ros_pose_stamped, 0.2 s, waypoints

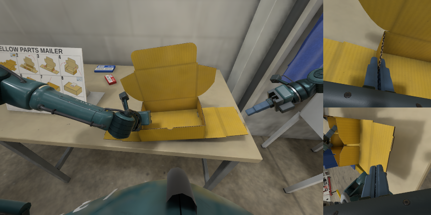R 483 -290 107, -7 74 -67, 38 -60 -70, 0. L 484 130 44, 78 -6 -63, 5 -99 15, 2. Base. Head 6 44. Camera 109 8 459, 72 7 -69, 10 -99 0
right_pose: {position: {x: 0.4832, y: -0.2897, z: 0.1072}, orientation: {x: -0.892, y: -0.194, z: -0.046, w: 0.405}}
right_gripper: {position: 0.0000}
left_pose: {position: {x: 0.4840, y: 0.1300, z: 0.0438}, orientation: {x: 0.900, y: 0.057, z: 0.428, w: 0.058}}
left_gripper: {position: 0.0021}
base: {forward: 0.0000, left: 0.0000, turn_left: 0.000}
head: {pan: 0.104, tilt: 0.768}

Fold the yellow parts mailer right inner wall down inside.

right_pose: {position: {x: 0.4983, y: -0.3209, z: 0.0914}, orientation: {x: -0.891, y: -0.082, z: -0.009, w: 0.446}}
left_pose: {position: {x: 0.4830, y: 0.1310, z: 0.0339}, orientation: {x: 0.903, y: 0.061, z: 0.420, w: 0.066}}
left_gripper: {position: 0.0000}
